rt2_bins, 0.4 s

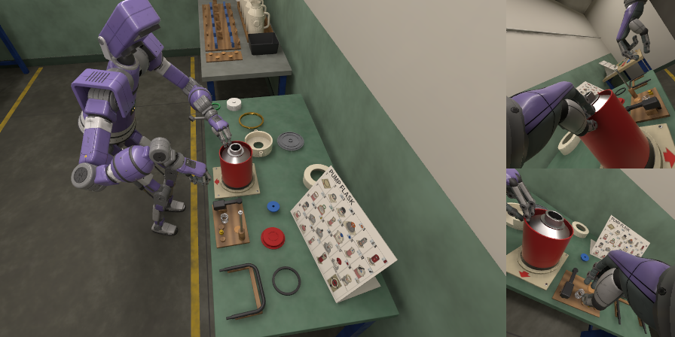R 449 -371 232, 1 0 -100, 98 17 1, 18, tips 15 31 124, 24 63 126, 6 63 125, -10 41 66. L 505 -111 198, 40 -38 -84, -58 60 -55, 0, tips 15 -40 124, 24 -55 126, 4 -54 125, -10 -43 56. Base. Camera 746 -1066 1122, -8 66 -75, 99 12 0

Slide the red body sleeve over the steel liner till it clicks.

0 128 128 128 128 128 128 209 128 128 128 128 128 128 128 128 128 128 128 128 127 129 130 128 129 128 249 127 142 132 128 119 131 129 117 133 128 128 128 128 128 128
